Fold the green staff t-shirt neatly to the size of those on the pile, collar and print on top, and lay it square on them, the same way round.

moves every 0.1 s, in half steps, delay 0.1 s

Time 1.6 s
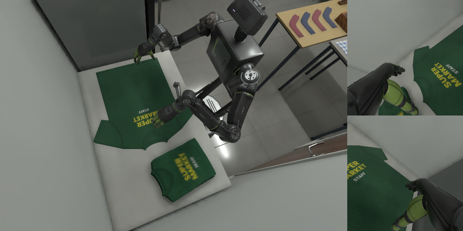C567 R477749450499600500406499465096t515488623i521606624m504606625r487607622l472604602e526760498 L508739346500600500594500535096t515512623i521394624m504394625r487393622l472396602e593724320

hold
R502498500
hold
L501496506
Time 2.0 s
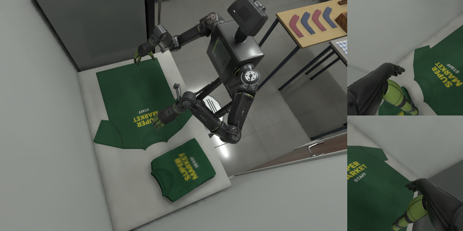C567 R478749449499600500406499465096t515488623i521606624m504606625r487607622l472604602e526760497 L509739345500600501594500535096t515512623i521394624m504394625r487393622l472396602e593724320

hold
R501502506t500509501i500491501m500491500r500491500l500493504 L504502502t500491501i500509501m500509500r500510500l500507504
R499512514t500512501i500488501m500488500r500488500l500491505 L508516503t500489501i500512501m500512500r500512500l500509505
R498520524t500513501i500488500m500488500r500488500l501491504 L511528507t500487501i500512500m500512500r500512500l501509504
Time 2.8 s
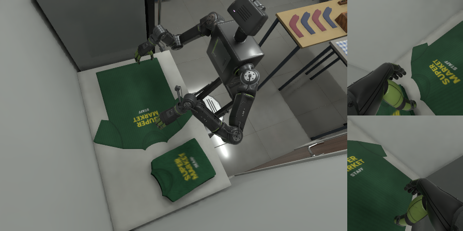C567 R476757458499600500406499465075t515503624i521591625m504593625r488592622l472593608e533765506 L512750347500600500594500535075t515498624i521409625m504407625r488409622l472407608e598729320

R495542547t500507500i500497500m500498500 L517552512t500493500i500503500m500503500
R495544549t500499500i500501500m500499500 L519556512t500501500i500499500
R495548551t500498500m500499500 L519560512m500501500
R495548553i500501500 L519560512i500499500
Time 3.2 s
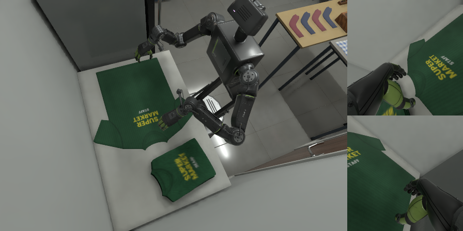C567 R475768468499600500406499465071t515505625i521590625m504591625r488591622l472592608e541769515 L515763349500600500594500535070t515495625i521410625m504410625r488409622l472408608e603734320

R493550553 L522562514
R493550553 L522562514
R495550553500500498500 L522562514
R495548551 L519562512e517516504
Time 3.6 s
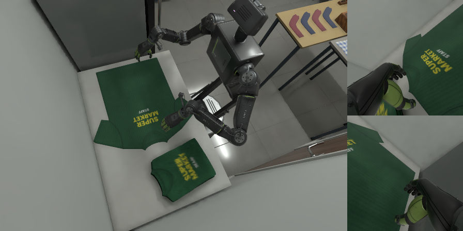C567 R473779480500600500407500465072t515504624i521590625m504591625r488591622l472592608e550771523 L519777352500600500594500535071t515496625i521410625m504410625r488409622l472408608e608739321

R495548551 L517560510
R497548545 L513558507
R497550530 L511556505
R500550518 L508550503
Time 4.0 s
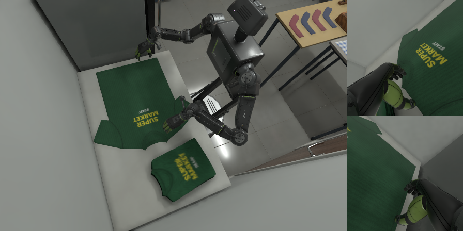C567 R471792489501600500407500465072t515504624i521590625m504591625r488591622l472592608e556772528 L522792354500600500594500535071t515496624i521410625m504410625r488409622l472408608e612743322

R501548514 L506546501
R501544512 L506542501
R501538510 L506536501
R503528508 L504526502
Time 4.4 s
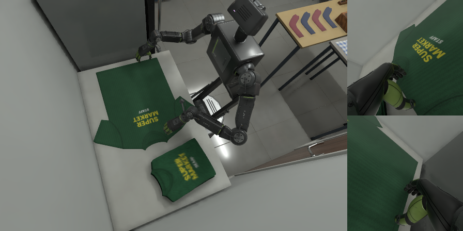C567 R471802492500600500406500465072t515504624i521590625m504591625r488591622l472592608e561774529 L523801354500600500594500535071t515496624i521410625m504410625r488409622l472408608e613747324

R502512504
hold
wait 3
R502496500 L502496500
hold
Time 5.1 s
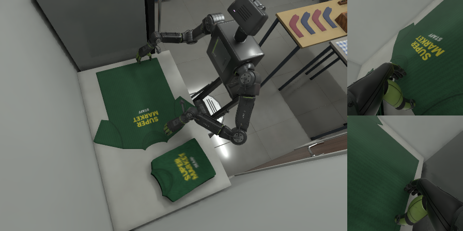C567 R471802492500600500406500465072t515504624i521590625m504591625r488591622l472592608e561774529 L523802354500600500594500535071t515496624i521410625m504410625r488409622l472408608e614747324

R502496500
hold
hold
R502504500 L502504500
R502510500 L502510502
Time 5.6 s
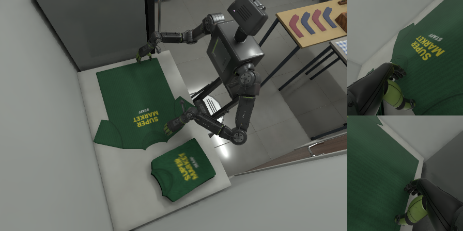C567 R471803492500600500406500465072t515504624i521590625m504591625r488591622l472592608e562774528 L523802354500600500594500535071t515496624i521410625m504410625r488409622l472408608e614747324

R502516500 L502516502
R502518502 L502518500
R502516502 L502516500
R502512502 L502512502
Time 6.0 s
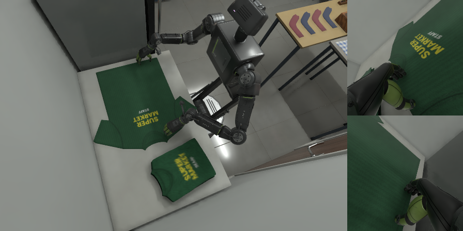C567 R471807492500600500406500465072t515504624i521590625m504591625r488591622l472592608e563775528 L523806354500600500594500535071t515496624i521410625m504410625r488409622l472408608e614749325

R502506500 L502506502
hold
L502498500
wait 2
R502500502 L502500500
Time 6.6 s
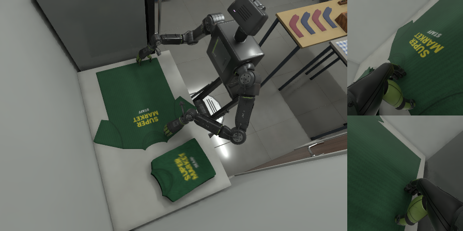C567 R471808492500600500406500465072t515504624i521590625m504591625r488591622l472592608e563775528 L523808354500600500594500535071t515496624i521410625m504410625r488409622l472408608e614749325

R502502502 L502504500
R502502500
hold
hold
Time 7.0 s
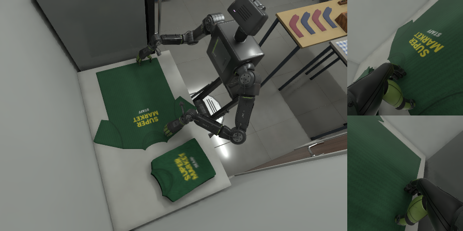C567 R471808492500600500406500465072t515504624i521590625m504591625r488591622l472592608e563775528 L523808354500600500594500535071t515496624i521410625m504410625r488409622l472408608e614750326

hold
R502500502 L502500502
R502504502 L502502502
L502502500
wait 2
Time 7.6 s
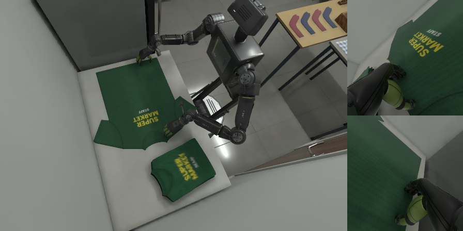C567 R471809492500600500406500465072t515504624i521590625m504591625r488591622l472592608e563775528 L524809354500600500594500535071t515496624i521410625m504410625r488409622l472408608e614750326

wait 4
R502500502
hold
hold
R500502500m500499500 L500502502
R500504500 L500504502
R502504502
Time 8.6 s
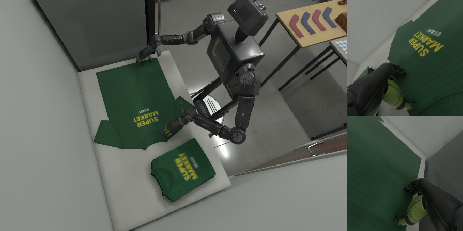C567 R471809492500600500406500465072t515503624i521590625m504590625r488591622l472592608e563775528 L523810354500600500594500535071t515496624i521410625m504410625r488409622l472408608e614750326

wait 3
Rm499500501
hold
L502500502
hold
hold
L500502502
L500504502
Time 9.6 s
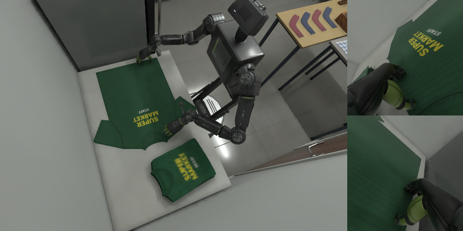C567 R471809492499600500407499464072t515503624i521590625m504590625r488591622l472592608e564775528 L523810354499600500593501535071t515497624i521410625m504410625r488409622l472408608e614750326

L502504502m500499500
L502504502500500498500
hold
hold
Rt500505500i500495500m500495500r500495500l500491501 Lt500495500i500505500m500505501r500505500l500505501
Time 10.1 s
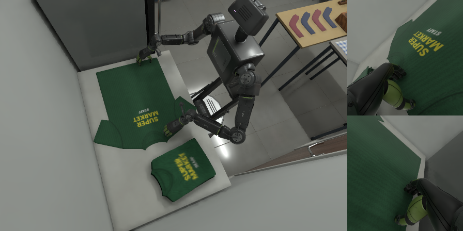C567 R471809492499600500407499464072t515503624i521590625m504590625r488591622l472592608e564775528 L523810354500600500593500536072t515497624i521410625m504410625r488409622l472408608e614751326

R502506502
Ri500495500r500495500l500492501 Li500505500m500505500r500505500l500506501
Rt500504500i500495500m500495500r500495500l500494500 Lt500495500i500505500m500505500r500505500l500505500
Rt500505500i500495500m500495500r500495500l500494500 Li500505500m500505500r500505500l500505500
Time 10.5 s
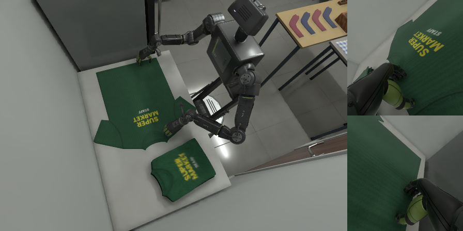C567 R471809492499600500407499465063t515508624i521585625m504586625r488584622l472580609e564775528 L523810354499600500593501535062t515492624i521415625m504414625r488416622l473417609e614751326

Ri500495500m500495500r500495500l500495500 Lt500495500i500505500m500505500r500505500l500504500
Rt500505500i500495500m500495500r500495500l500494500 Lt500495500i500505500m500505500r500505500l500504500
Rt500505500i500495500m500495500r500495500l500494500 Lt500495500i500505500m500505500r500505500l500504500
Rt500505500i500495500m500495500r500495500l500495500 Lt500495500i500505500m500505500r500505500l500504500
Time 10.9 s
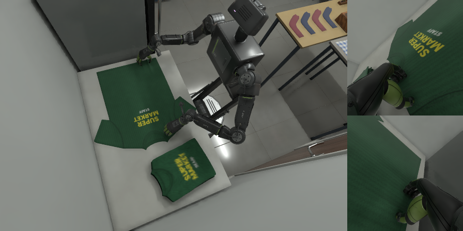C567 R471809492499600500406499465056t515511624i521582625m504583625r488578622l472573609e564775528 L523810354499600500594501535055t515489624i521419625m504418625r488422622l472421609e614751326

Rt500505500i500495500m500495500r500495500l500495500 Lt500495500i500505500m500505500r500505500l500504500
Rt500505500i500495500r500495500l501495500 Lt500495500i500505500m500505500r500505500l500504500
Rt500505500i500495500m500495500r500495500l501495500 Lt500495500i500505500m500505500r500505500l500504500
Rt500505500i500495500r500495500l500495500 Lt500495500i500505500m500505500r500505500l500504500
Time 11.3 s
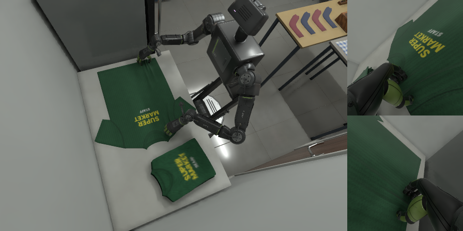C567 R471809492499600500406499465047t515516625i521578625m504578625r488571622l473566609e563775528 L523810354499600500594501535045t515484624i521423625m504423625r488429622l472427609e614751326

Rt500505500i500495500m500496500r500495500l500495500 Lt500495500i500505500m500505500r500505500l500505500
Rt500505500i500495500m500496500r500495500l500495500 Lt500495500i500505500m500505500r500505500l500505500
Rt500506500i500495500m500496500r500495500l500495500 Lt500495500i500506500m500505500r500505500l500505500
Rt500506500i500494500m500496501r500495500l500495500 Lt500495500i500506500m500505500r500505500l500505500
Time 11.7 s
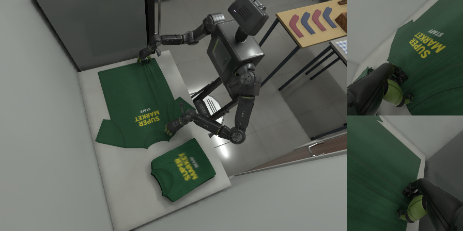C567 R471809492500600500406499465041t515519625i521575626m504574625r488565622l472561609e563775528 L523810354499600500594501535038t515481625i521427626m504428625r488435622l472433609e613751326

Rt500506500i500494500m500496501r500495500l500495500 Lt500494500i500506500m500505500r500505500l500506500
Rt500507500i500494500m500495500r500495500l500495500 Lt500494500i500507500m500505500r500505500l500506500
Rt500507500i500493500m500494500r500495500l500495500 Lt500494500i500507500m500505500r500505500l500506500
Rt499507500i500493500m500494500r500495500l500495500 Lt500493500i500507500m500505500r500505500l500506500
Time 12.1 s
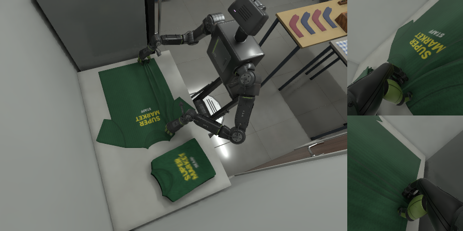C567 R471809492500600500406499465028t516525625i521568626m504568626r488558622l472553609e563775528 L523810354499600500594501535025t516474625i521433626m504435625r488442622l472441609e614751326

Rt499508500i500493500m500495500r500495500l500495500 Lt500493499i500508499m500505500r500505500l501506500
Rt500508499i500492499m500494499r500494500 Lt499493499i500508499m500505500r500506500l501506500
Rt500509499i500492499m500494499r500494500 Lt499494499i500508499m500506499r500506500l500506500
Rt500508499i500492499m500495500r500494500 Lt499495500i500507500m500505500r500506500l500505500
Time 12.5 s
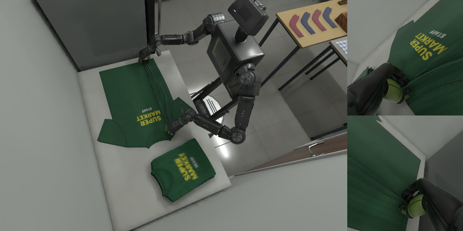C567 R471809492500600500406500465015t515532625i521562626m504562625r488552622l472549609e563775528 L523810354499600500594501535013t515468624i521440626m504440625r488448622l472448610e614751326

Ri500493499m500496500r500495500 Lt500495500i500507500m500505500r500505499
Rt500507499i500493499m500495500 Lt500495500i500502499m500505500
Rt500502499i499498499m500495500 Lt500494500m500506500
Rm500495500 Lt500493500m500506500r500501500
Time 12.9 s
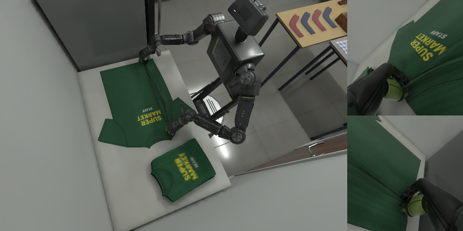C567 R471809492500600500406500465009t515534625i521558626m504557626r488547622l472549609e563775528 L523810354499600500594501535006t515465625i521443625m504445626r487452621l472451610e613751326

Rm500494500 Lt500497499i500502500m500502499r500498500l500499500
Rm500494500 Lt501481493i499511497m501507496r500499500
Rt500508498i500497499m500498499r500504500l501504500 Lt503467484i499519493m501511494r500501500l500500499
Rt502524491i500489496m500495496 Lt505458477i498523489m501514493l500501500
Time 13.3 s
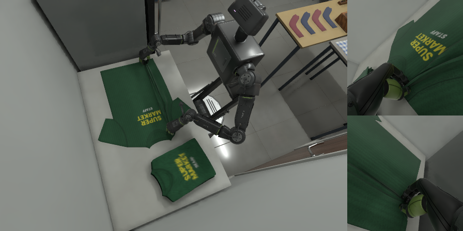C567 R471809492500600500406500465006t515534624i521558625m504554625r488549622l473551609e563775528 L523810354500600500594500535002t516462625i522445626m504445626r487452622l472451609e613750326

Rt504537482i499482492m500491494 Lr500501500
Rt505540479i499480491m501489495
hold
hold
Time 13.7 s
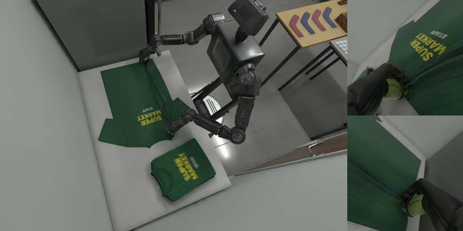C567 R471809492500600500406500465003t514538624i519557625m505555625r488551622l473553609e563775528 L523810354500600500594500535001t516462625i523445626m502445626r487452622l472451610e613750326

R502504500i501479491m500488494r500499500l500499500 L504504500
R500496498m500487494 L502496500
R498486498t506538479 L500486500e497488492
R496472498l500499500 L498472498
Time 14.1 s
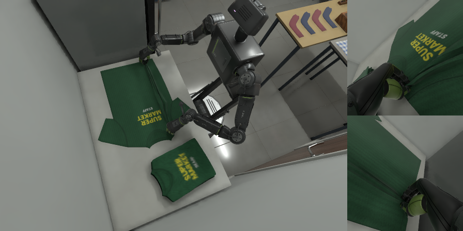C567 R471808492500600500406500465003t515538624i521556625m504556626r488550622l473552609e563775528 L523808354500600500594500535001t516461625i523445626m502445626r487452622l472451610e613749326

R496464498r500499500 L498464496
R492464497498500502500 L491464495500500502500
R481464494498500504500t505538479m501486493 L483464492498500504500
R475466491499500506500 L477464490498500504500
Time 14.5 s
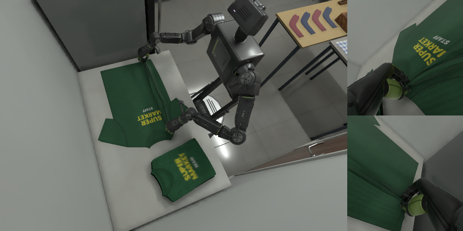C567 R468800491498600499406498465002t515539624i521556625m505556626r488549622l473551609e559773528 L520800353498600499593502535001t516461625i523445626m502445626r487452622l472451610e612747324

R473466489499500506500i499479490e474498485 L473464491499500506500
R473464489497500506500 L471464489497500506500
R473462491497500506500 L471462489497500506500
R473462491499500506500 L473462491499500506500
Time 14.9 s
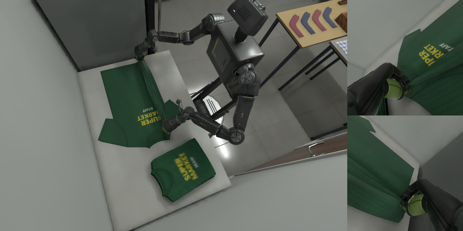C567 R461793488494600497407493465002t515539624i520556625m505556626r488549622l473551609e554772525 L513793350494600498593507535001t516461625i523445626m502445626r487452622l472451610e608745324

R473464491499500506500 L475464491499500506500
R475466491499500506500 L475466489497500506500
R477468490499500506500 L475468491497500506500
R479470492498500504500 L479470492
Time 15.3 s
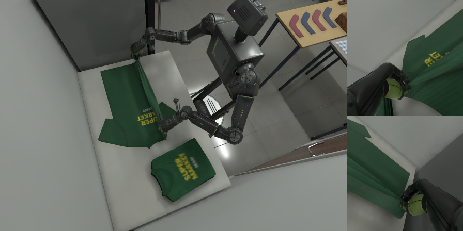C567 R455786486490599496407489465002t515539624i520557625m505556626r488549622l473551609e548770523 L507786348490599496593511535001t516461625i523445626m502445626r487452622l472451610e605744324

R481472494496500504500 L481472492498500504500
R483476494 L483476494498500504500
R487480495498500504500 L487480495498500504500
R494486497 L494486497
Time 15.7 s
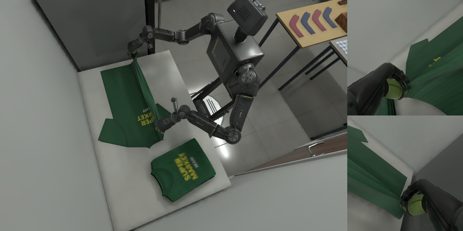C567 R451781484487599495407486465002t515539624i520557625m505556626r488549622l473551609e544769521 L503781347487599495593514535001t516461625i523445626m502445626r487452622l472451610e602743324

hold
hold
Rt505537479
hold
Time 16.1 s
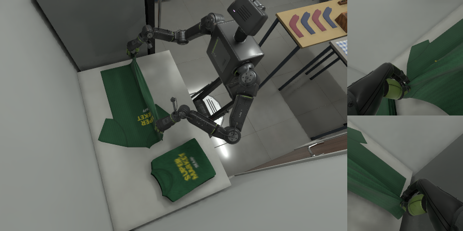C567 R451781484487599495407486465002t516539624i520557625m505556626r488549622l473551609e544769521 L503781346487599495593514535001t516461625i523445626m502445626r487452622l472451610e602743324

hold
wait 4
R500496500 L502496500
R494490499500500502500 L494488497500500502500
R487480495498500504500 L485480493498500504500
